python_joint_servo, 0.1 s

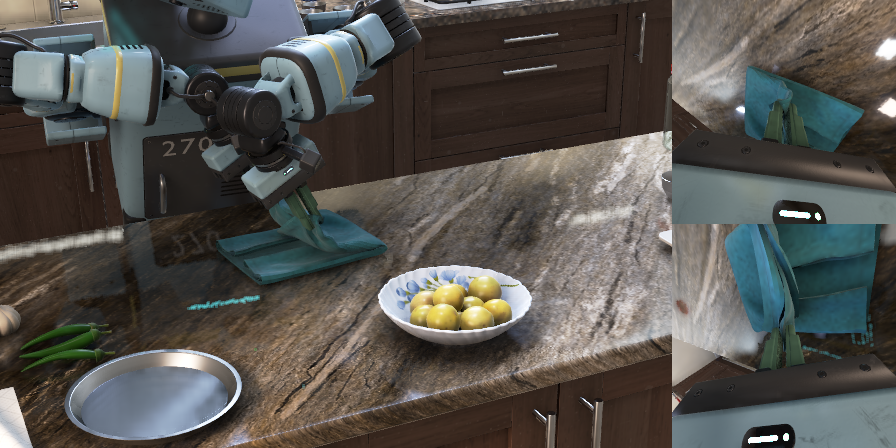R joints 143 24 -101 119 105 -51 77, 391 38 945, 0 46 -89, 25 -86 -45, 7. L joints 144 2 -115 74 -65 103 76, 518 70 945, -14 43 -89, 20 -87 -46, 7. Torso joints 341. Base. Camera 1980 -311 1536, -89 26 -37, 29 96 -3
right.servo_j([2.492, 0.421, -1.771, 2.084, 1.833, -0.894, 1.351])
right.gripper.move(0.007)
left.servo_j([2.521, 0.033, -2.000, 1.284, -1.128, 1.791, 1.335])
left.gripper.move(0.007)
torso.move(0.341)
base.move(0.000, 0.000, 0.000)

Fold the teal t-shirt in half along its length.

right.servo_j([2.466, 0.457, -1.776, 2.105, 1.815, -0.867, 1.328])
left.servo_j([2.506, -0.009, -2.011, 1.246, -1.136, 1.808, 1.328])
